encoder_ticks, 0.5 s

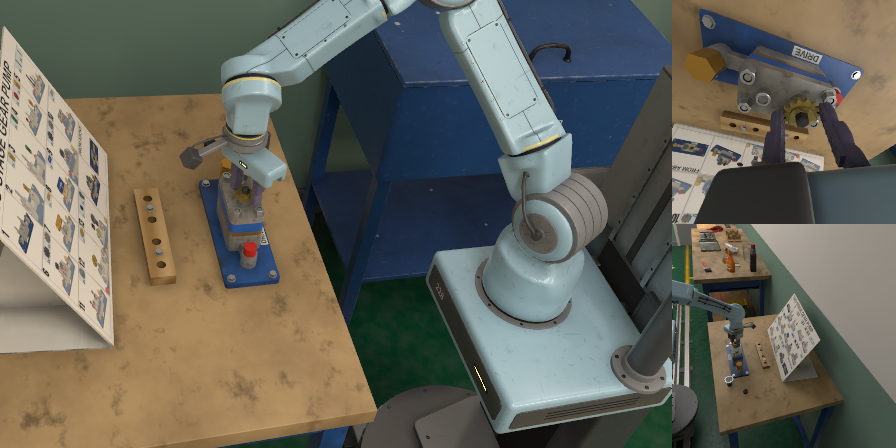R joints -120 -44 -127 104 -60 64 144, 514 -210 113, 0 1 -100, -51 86 1, 35. Torso joints 524. Camera 821 788 1071, -32 -65 -69, -94 28 17
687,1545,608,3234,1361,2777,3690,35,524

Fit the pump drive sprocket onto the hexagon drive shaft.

687,1544,607,3234,1360,2776,3691,46,524
